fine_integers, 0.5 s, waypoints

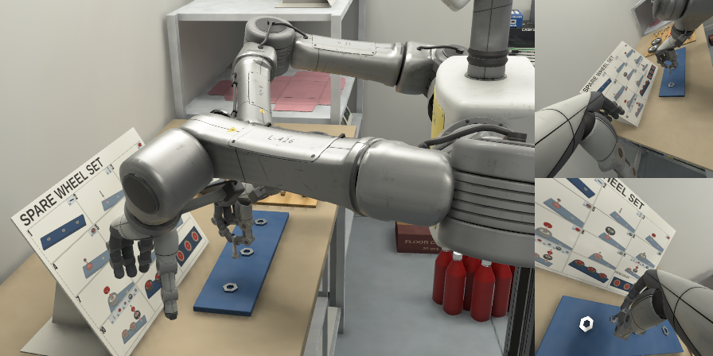R 490 84 98, 4 -3 -100, 91 -41 5, 0, tips 18 42 122, 19 61 124, 7 49 68, -12 46 60. L 501 444 231, 0 0 -100, -71 70 0, 104, tips 9 10 133, 25 -112 135, 6 -113 135, -11 -113 131. Base. Camera 190 1121 708, 20 -89 -41, -98 -20 -4
49031,8430,9755,26001,16775,354,0,1830,4238,12232,1927,6120,12373,687,4900,6779,-1160,4635,6045,50086,44350,23104,-12102,28977,-54,10370,876,998,13307,2487,-11245,13485,648,-11258,13531,-1134,-11325,13128,0,0,0

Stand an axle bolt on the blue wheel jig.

49166,12332,9950,25997,16789,516,0,1830,4938,11932,2034,5463,12077,690,4817,6852,-1163,4642,6048,50101,44351,23084,-12102,28978,-59,10370,876,998,13307,2488,-11245,13485,650,-11258,13531,-1132,-11325,13128,0,-2,-2
